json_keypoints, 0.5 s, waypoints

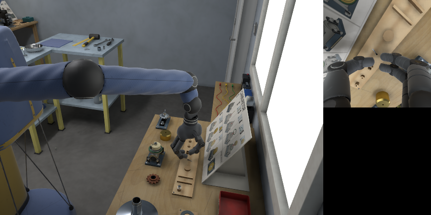R 950 -19 34, 0 1 -100, -89 -45 0, 12, tips 0 -18 159, 15 17 160, -15 16 160. Base. Camera 943 -959 810, -11 86 -50, 99 14 2
{"arm": {"points": [949.7, -20.5, 154.5, 964.2, -12.2, 34.5, 935.6, -26.7, 34.4], "thumb": [0.0, -18.1, 158.6], "index": [15.2, 16.8, 159.6], "middle": [-15.2, 16.3, 159.9]}, "base": [0.0, 0.0, 0.000]}

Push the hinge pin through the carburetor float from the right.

{"arm": {"points": [951.0, -21.1, 130.0, 965.1, -13.1, 10.1, 936.8, -27.3, 10.0], "thumb": [0.0, -18.1, 158.5], "index": [15.2, 16.6, 159.7], "middle": [-15.2, 16.1, 160.0]}, "base": [-0.4, 0.1, 0.000]}
